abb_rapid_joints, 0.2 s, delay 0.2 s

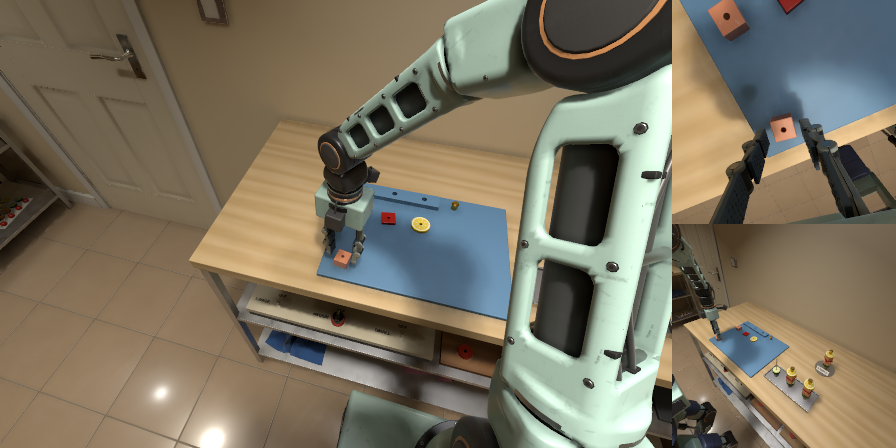R joints -8 32 33 115 -27 41 67, 385 255 66, 0 0 -100, -15 -99 0, 46. Torso joints 389. Base. Camera -8 156 659, 60 18 -78, 28 -96 0
MoveAbsJ [-8.3,32.5,33.5,114.8,-27.1,40.5,67.5], vmax, fine, tool0;
g_MoveTo 46.2;
Set_torso [388.6];
Set_base [0.0,0.0,0.0];

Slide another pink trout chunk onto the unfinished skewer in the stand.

MoveAbsJ [-9.6,34.4,31.7,115.2,-28.8,38.1,68.7], vmax, fine, tool0;
g_MoveTo 46.3;
Set_base [-0.1,0.0,0.0];
